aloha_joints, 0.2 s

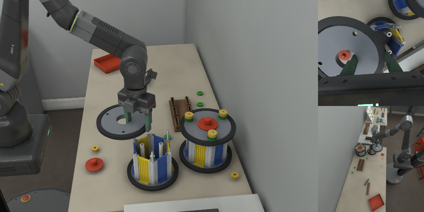R joints 8 33 87 0 59 116, 529 -128 202, 0 0 -100, 84 -55 0, 64. Torso joints 445. Base. Camera 545 -994 903, 5 81 -59, 100 -7 -2
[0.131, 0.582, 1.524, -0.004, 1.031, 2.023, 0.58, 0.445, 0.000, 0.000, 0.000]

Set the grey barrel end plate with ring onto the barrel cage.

[0.146, 0.614, 1.471, -0.001, 1.057, 2.006, 0.22, 0.445, 0.000, 0.000, -0.001]
